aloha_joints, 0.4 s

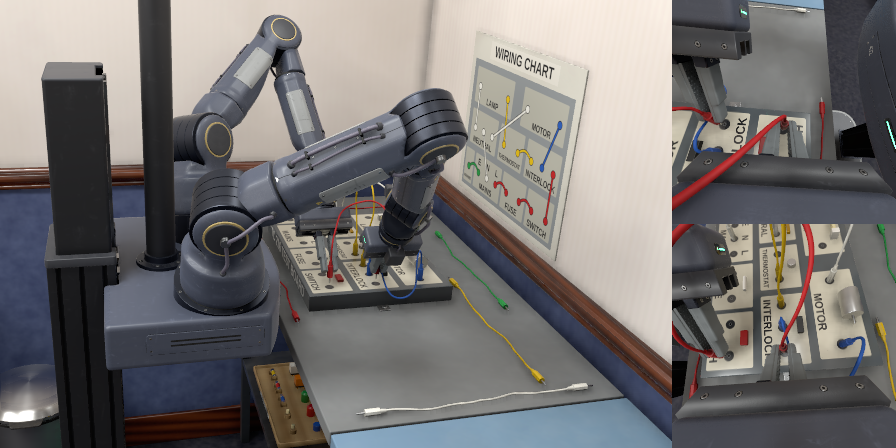R joints 9 56 31 111 -35 18 -48, 410 43 79, 0 57 -82, 100 0 -1, 11. L joints 36 47 34 134 -24 9 -76, 309 61 78, 0 -66 -75, -100 0 0, 10. Torso joints 534. Base. Camera -102 -1333 750, 27 89 -37, 96 -27 6
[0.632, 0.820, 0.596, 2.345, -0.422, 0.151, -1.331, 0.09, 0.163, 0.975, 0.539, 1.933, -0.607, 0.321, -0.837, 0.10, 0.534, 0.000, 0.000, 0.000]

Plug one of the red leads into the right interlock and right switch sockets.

[0.623, 0.848, 0.567, 2.335, -0.438, 0.132, -1.339, 0.00, 0.160, 0.995, 0.513, 1.938, -0.625, 0.282, -0.842, 0.00, 0.534, 0.000, 0.000, 0.000]
